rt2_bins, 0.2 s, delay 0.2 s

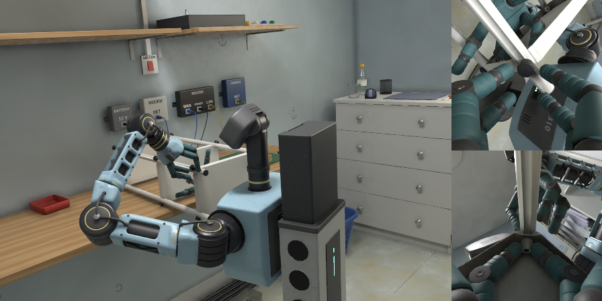R 314 -47 956, -20 67 72, 20 75 -64, 112, tips 18 -92 115, 19 92 115, -19 11 131, -19 -13 132. L 292 5 987, -24 -63 -74, -72 -40 57, 26, tips 18 21 131, 19 -21 131, -19 -20 131, -19 21 131. Base. Camera -532 1007 1346, 55 -80 -23, -83 -55 -8

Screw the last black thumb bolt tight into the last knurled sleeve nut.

0 128 128 128 128 128 128 0 128 128 128 128 128 128 128 128 128 128 128 128 128 124 132 153 182 191 196 128 128 128 128 128 128 128 128 128 128 128 128 128 128 128
